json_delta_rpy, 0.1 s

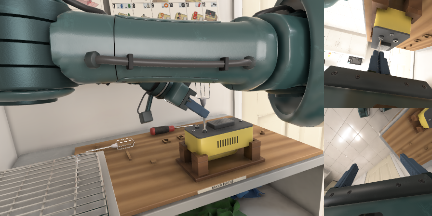R 414 -28 1236, 0 0 -100, 0 100 0, 110. L 277 352 1056, 39 -67 -63, 87 50 1, 4. Base. Camera -270 352 1213, 95 18 -25, 16 -98 -9

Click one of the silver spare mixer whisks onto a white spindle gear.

{"left": {"position": {"x": 0.1, "y": -0.1, "z": 3.0}, "grip": 0.00}}
